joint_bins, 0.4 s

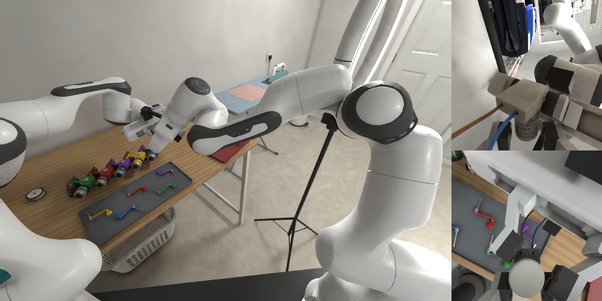R joints -21 34 77 109 -49 30 -171, 520 165 242, 31 53 -79, 92 -38 11, 24. L joints -46 52 66 90 32 117 -119, 534 187 264, -84 -54 2, 54 -83 15, 27. Camera -78 -8 646, 78 -7 -63, -10 -100 0

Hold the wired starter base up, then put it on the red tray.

128 128 128 128 128 128 128 0 132 133 125 115 127 134 132 87
